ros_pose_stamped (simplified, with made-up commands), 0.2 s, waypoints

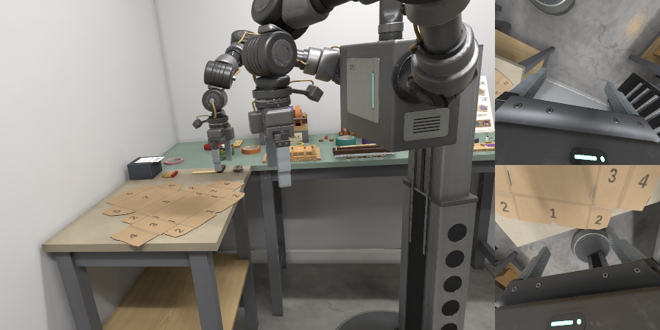R 546 -150 1033, -1 3 -100, -35 -94 -2, 110. L 453 358 1154, 0 0 -100, 0 100 0, 110. Base. Camera 560 982 1365, -8 -95 -30, -99 11 -10
right_pose: {position: {x: 0.5464, y: -0.1498, z: 1.0328}, orientation: {x: -0.984, y: 0.178, z: 0.010, w: 0.013}}
right_gripper: {position: 0.1100}
left_pose: {position: {x: 0.4529, y: 0.3579, z: 1.1538}, orientation: {x: 0.000, y: -1.000, z: 0.000, w: 0.000}}
left_gripper: {position: 0.1100}
base: {forward: 0.0000, left: 0.0000, turn_left: 0.000}

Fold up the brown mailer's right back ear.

right_pose: {position: {x: 0.5487, y: -0.1489, z: 1.0355}, orientation: {x: -0.986, y: 0.166, z: 0.001, w: 0.003}}
left_pose: {position: {x: 0.4530, y: 0.3576, z: 1.1540}, orientation: {x: 0.000, y: -1.000, z: 0.001, w: 0.000}}
